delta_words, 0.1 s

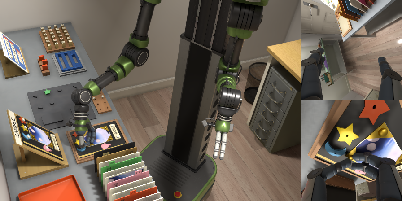R -177 1419 1215, 28 95 -11, 32 2 95, 1, tips 0 -10 129, 12 10 131, -12 6 129. L 352 1194 998, -16 65 -74, 13 76 64, 126, tips 0 75 145, 12 -74 147, -12 -74 147. Base. Camera 1434, 5 68 73, 100 -8 0

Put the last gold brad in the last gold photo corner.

R right 0 close 1t500501500i500499499m500500500 L right 0 tipaway 0 B500500500
